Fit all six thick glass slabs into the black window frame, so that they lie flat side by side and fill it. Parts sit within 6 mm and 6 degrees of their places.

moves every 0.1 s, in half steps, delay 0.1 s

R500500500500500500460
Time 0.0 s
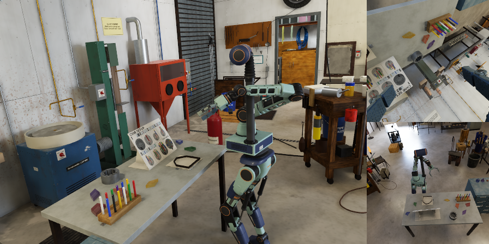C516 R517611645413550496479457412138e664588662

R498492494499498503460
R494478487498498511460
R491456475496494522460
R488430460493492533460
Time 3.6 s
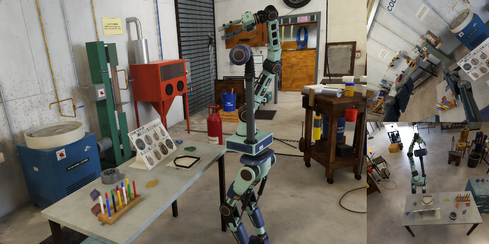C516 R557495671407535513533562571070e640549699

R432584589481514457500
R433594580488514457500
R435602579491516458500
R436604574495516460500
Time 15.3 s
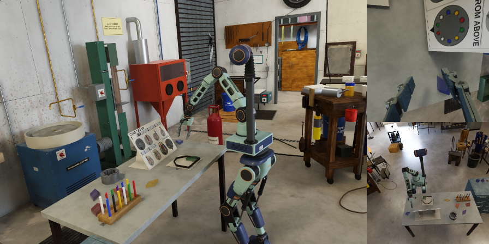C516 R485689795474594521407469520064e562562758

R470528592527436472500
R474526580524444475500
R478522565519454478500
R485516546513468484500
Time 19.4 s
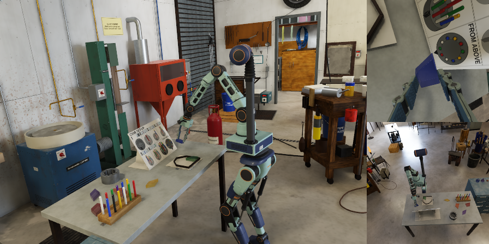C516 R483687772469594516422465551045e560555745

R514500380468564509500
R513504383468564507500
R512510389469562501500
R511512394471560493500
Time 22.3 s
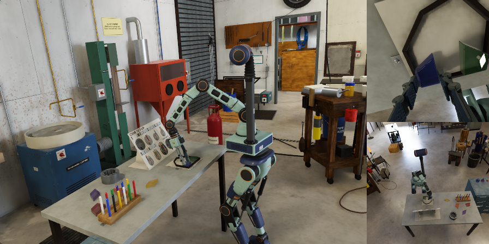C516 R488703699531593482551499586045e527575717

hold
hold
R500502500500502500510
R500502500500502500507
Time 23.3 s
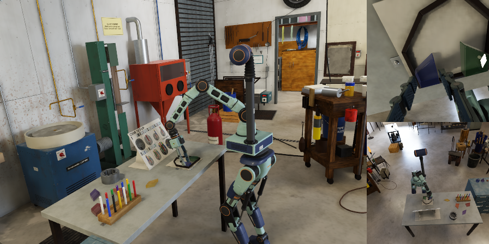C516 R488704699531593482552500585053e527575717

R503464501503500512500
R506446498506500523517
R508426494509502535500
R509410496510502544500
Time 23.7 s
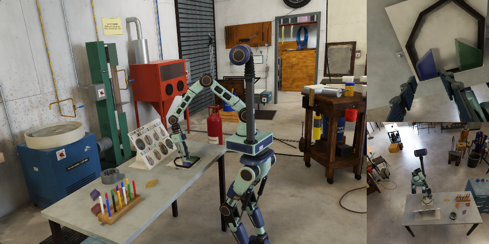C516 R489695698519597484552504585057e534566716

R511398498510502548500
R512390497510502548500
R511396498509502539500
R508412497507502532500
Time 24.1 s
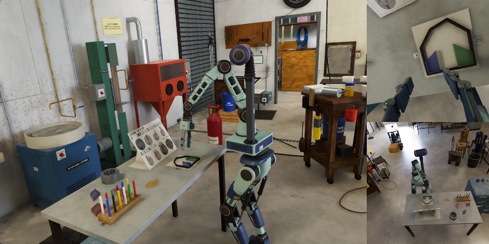C516 R492672698483598492550515585070e564546711

R502440499504502521500
R502464499503502512500
R500484500502500506500
hold
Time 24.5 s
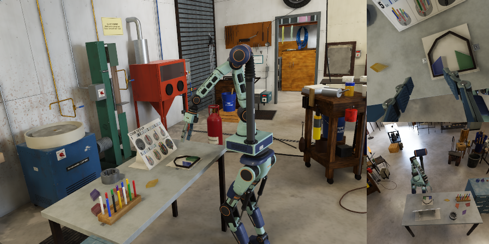C516 R492661697469595496549520585069e582540709

hold
hold
hold
hold
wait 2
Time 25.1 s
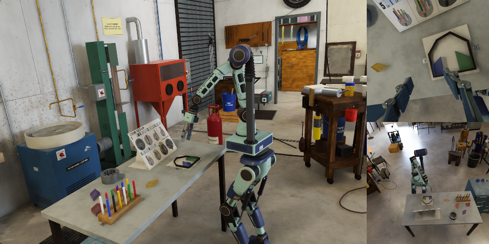C516 R492661698468595496548520585070e583540709

hold
Re497500509
hold
hold
hold
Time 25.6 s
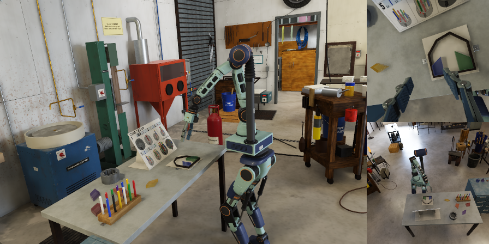C516 R492661698469595496548520585070e583540710

hold
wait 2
B500501500
B500504501
B500506501
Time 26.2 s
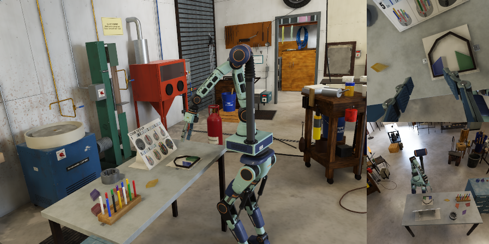C516 R492661697468595496548520585069e583540710

B501509502
B501511502
B501514503
B501516504
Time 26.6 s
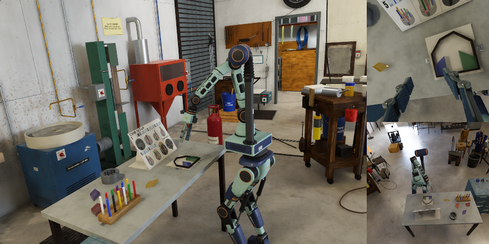C516 R490661694468595496548520586070e580540708

B501519504
B501521504
B502523505
B502525505
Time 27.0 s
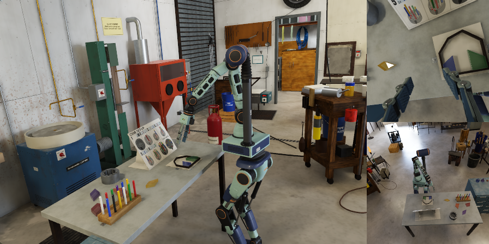C516 R485661689469595495547520586070e574540702

B502527505
B501529506
B501531507
B502532507
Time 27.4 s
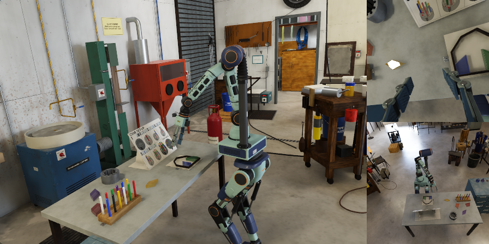C516 R476661677469595495545520587070e566540693

B503534507
B502535507
B502536507
B502538508
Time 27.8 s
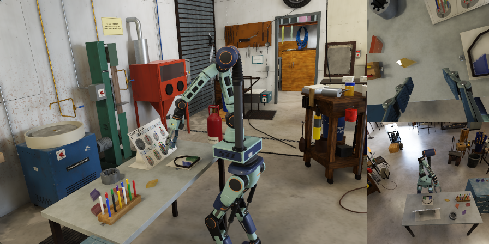C516 R466661664469595494544520588069e556540682

B502538508
B502539508
B503539508
B503540509
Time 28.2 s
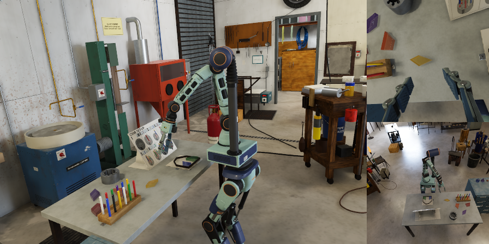C516 R455661649469595494542520589070e545540669

B502540509
B502540508
B502540508
B503539508
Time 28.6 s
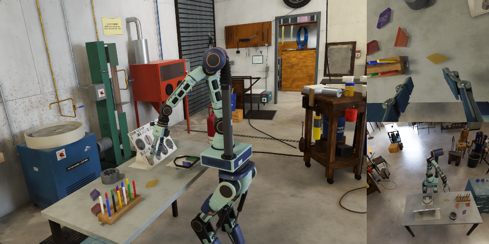C516 R445661633469595493539520590070e533540655

B503539508
B502539508
B502539508
B502538508
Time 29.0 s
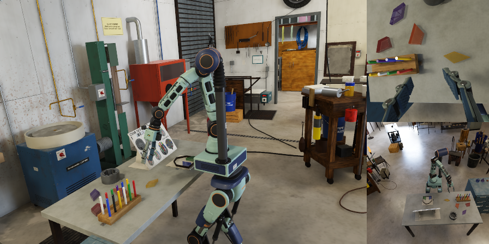C516 R434661617469595492537520591070e522540642

B502536508
B502535507
B502534507
B502532507
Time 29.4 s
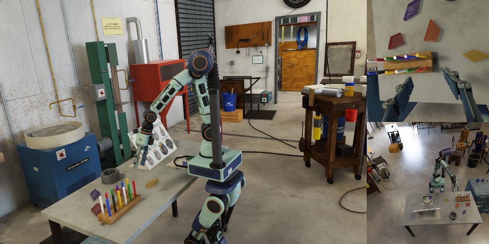C516 R425661602469595491535520592070e512540629

B502531507
B502529506
B502526505
B502525505
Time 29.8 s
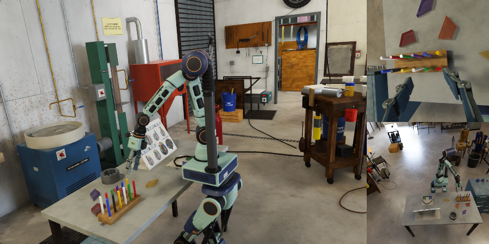C516 R417661589470595491533520592070e504540617

B501523505
B501521504
B501518504
B501516503
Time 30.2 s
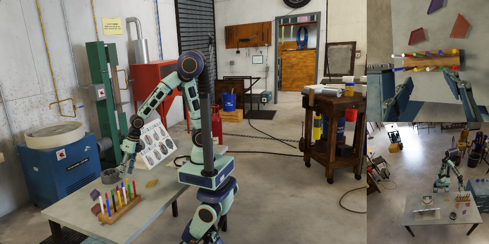C516 R412661580470595490532520593070e498540609

B501514503
B501511502
B500508502
B500506501
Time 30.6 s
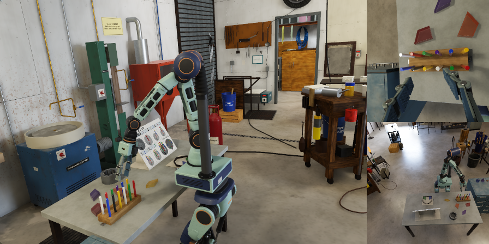C516 R409661574470595490531520593070e495540604

hold
hold
hold
hold
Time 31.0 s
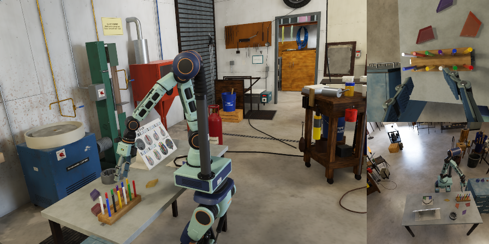C516 R408661572470595490531520593070e494540602

hold
R488500508503496501500
R472502516504490502500
R446508531511478505500
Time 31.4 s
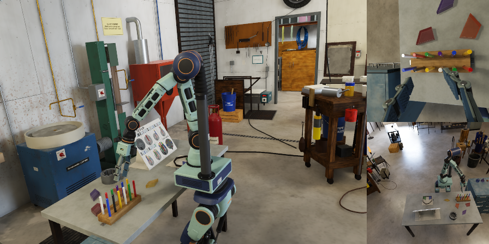C516 R406661573470595490529519594069e493540602

R425512545516464506500
R409518558523448509500
R402526565528436510500
R403538567533424509500
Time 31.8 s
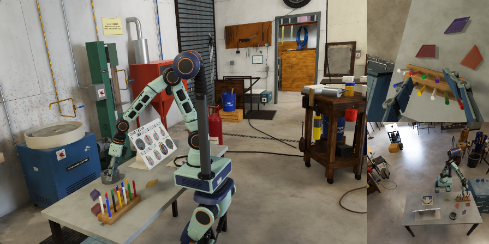C516 R390664583468594493497506600069e482543605

R410548567535418510500
R421558565536416507500
R428564562533416507500
R434568560523420502500
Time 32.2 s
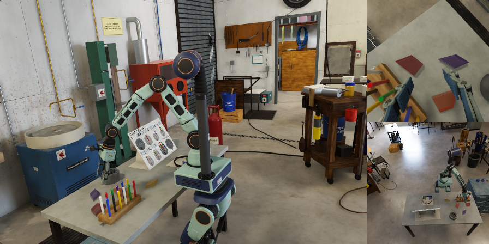C516 R371675598467594497440482578069e463552613

R440566562512428497500
R440564562495440489500
R442558558482452483500
R448548552475464483500
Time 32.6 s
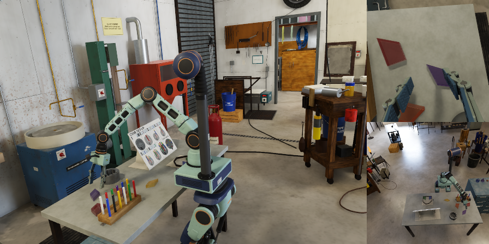C516 R357689611477596484409484539070e447570634

R458538542473472484500
R469528530478482488500
R481518518487490494500
R490506507494494499500
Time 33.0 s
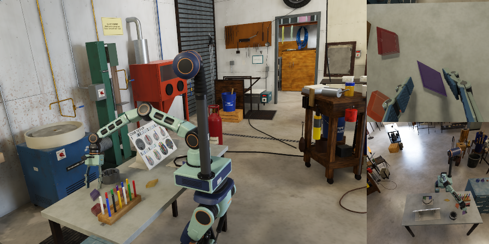C516 R349697620492593464403500523070e437597649

R497502502
hold
hold
R500506500
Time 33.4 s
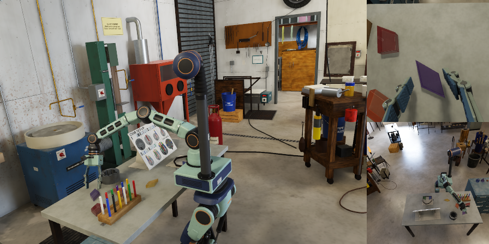C516 R349697620492592463402500521070e436602649

R500514500500502500491
R500524500
R501530502
R501532502
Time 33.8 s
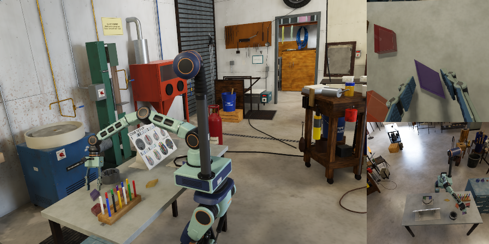C516 R349701620492592463402500522061e436603650

R501526502
R498514501
R498506501
R500502500
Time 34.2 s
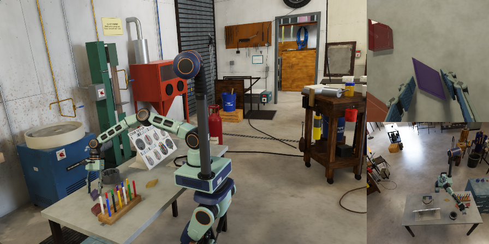C516 R349705620492592463402500522060e435606650

hold
R500500500500502500480
hold
hold
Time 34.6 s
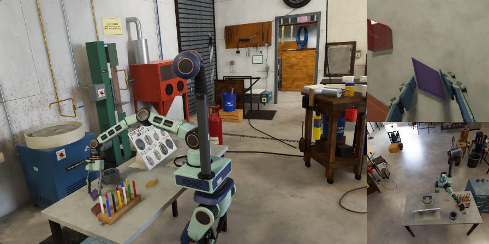C516 R349706620492593463403500522053e435606650

hold
hold
hold
hold
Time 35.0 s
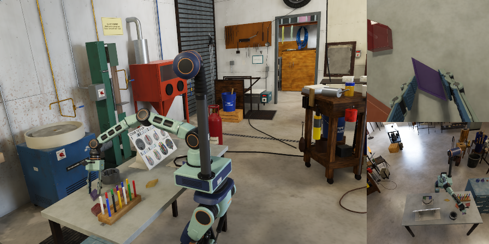C516 R349706620492593463403500522051e435606650

hold
R501492502
R504482502501500502500
R517466508507506503500
R535456517512512504500
R559448531520518508500
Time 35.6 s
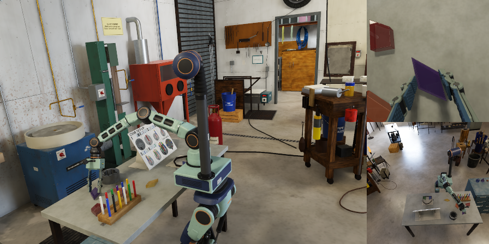C516 R350702621490593465403499524051e437600651

R578448542527524511500
R594448548529528514500
R601454548528530513500
R602462552524532511500
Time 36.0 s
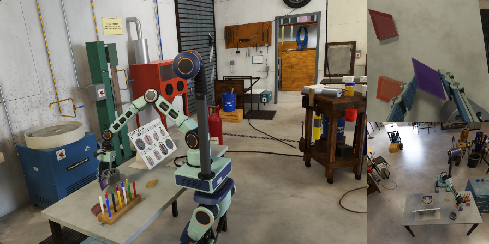C516 R363693628479596482408487537051e453572647

R601470555518536509500
R603482561511538505500
R601492562503540501500
R600500568499542498500
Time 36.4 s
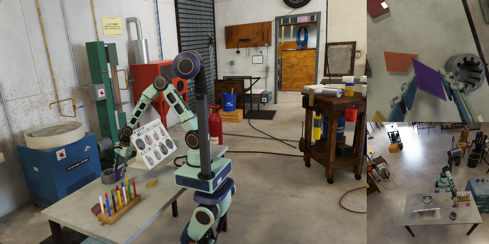C516 R389685641468594506425470559051e469553632

R601502569497542499500
R600502571497540499500
R601502572497540499500
R599502573497538499500
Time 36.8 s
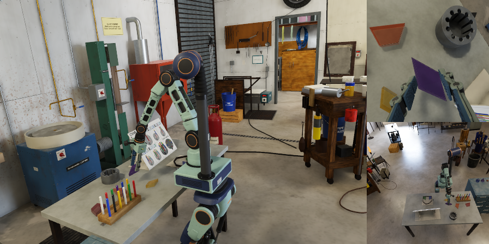C516 R411685656470594514446471579051e479547629

R598502574499536498500
R598502579499536498500
R594500577499536498500
R594500579500536500500
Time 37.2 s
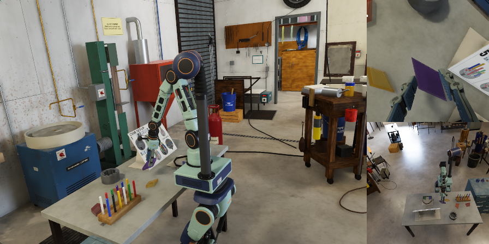C516 R432686672475595520471473592051e488545631

R591500583502534499500
R589498587502534499500
R586498587500534500500
R585500585498534501500
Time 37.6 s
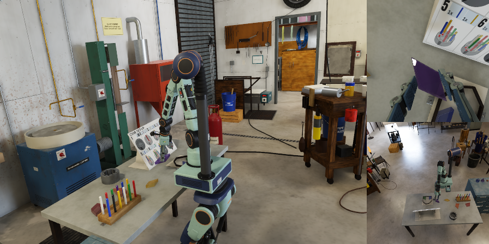C516 R452686689481595526495473596051e495545636

R585504585499532503500
R581512583497532509500
R576520579491532516500
R570526576487532521500
